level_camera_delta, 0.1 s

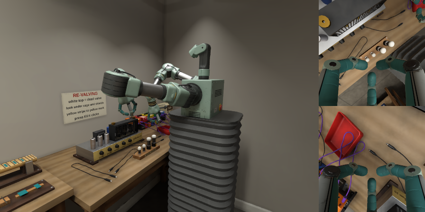R -18 346 1259, 19 94 29, -53 35 -77, 20, tips 0 -18 132, 16 9 132, -15 9 133. L -170 231 994, 20 94 27, 56 -34 76, 20, tips 0 18 133, 15 -9 133, -15 -9 133. Base. Camera 482, 0 17 98, 100 -1 0

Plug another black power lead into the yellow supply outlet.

R508502512500500500500i499500500m500500500 L493506489500505500501t500500500i500500500m500500500 B500500500
